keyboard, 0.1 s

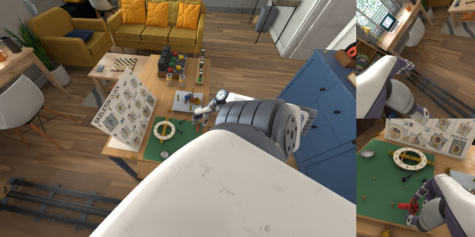R 123 706 448, -9 91 -40, -95 3 30, 18, tips 15 23 124, 15 69 126, 6 44 70, -10 41 62, -21 40 56. L -477 244 113, 0 100 0, 78 0 -62, 96, tips 15 12 123, 21 -106 124, 4 -106 125, -13 -107 122, -28 -104 102. Base. Head -52 55. Camera 767, 0 82 57, 100 0 0

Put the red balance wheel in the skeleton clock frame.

R> r5 x15
